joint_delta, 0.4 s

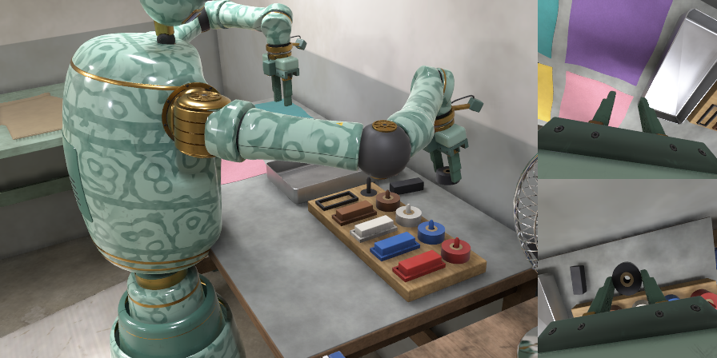R joints 93 47 -80 90 105 -100 73, 608 -283 117, 25 -1 -97, 0 -100 1, 46. L joints 117 48 -97 119 -114 108 -137, 440 196 183, 0 0 -100, 13 -99 0, 41. Torso joints 254. Base. Camera -157 -1151 689, 33 83 -45, 91 -40 -8

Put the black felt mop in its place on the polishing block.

R520478464641510467680495 B500500500
